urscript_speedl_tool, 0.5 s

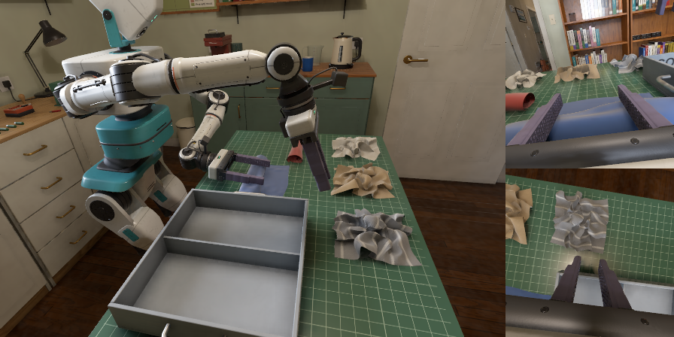R 137 328 508, 33 94 -7, -22 0 -97, 32. L 12 460 775, 97 12 -22, -22 0 -97, 100. Base. Camera 508, -3 50 87, 100 5 0

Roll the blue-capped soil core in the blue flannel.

speedl(in_tool([0.000, 0.000, 0.000, 0.00, 0.00, 0.00]), a=5) # right
rq_move(191) # right
speedl(in_tool([0.002, 0.000, 0.044, 0.00, 0.00, 0.00]), a=5) # left
rq_move(55) # left
set_base([0.000, 0.000, 0.000])
